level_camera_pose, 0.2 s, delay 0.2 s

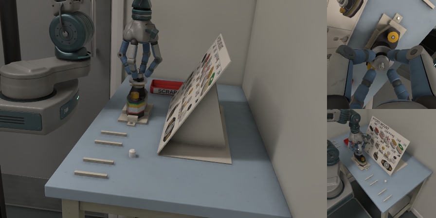R -58 283 1024, 0 100 0, -95 0 32, 39, tips 0 -29 157, 29 0 158, 0 29 158, -29 0 158. Base. Camera 430, 3 37 93, 100 -7 0
R486571506500600500405500532039t500500500i500500500m500500500r500500500 B500500500

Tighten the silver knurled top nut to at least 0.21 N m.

R486571506500600500410500543030t500504500i494500499m500495500r505500500
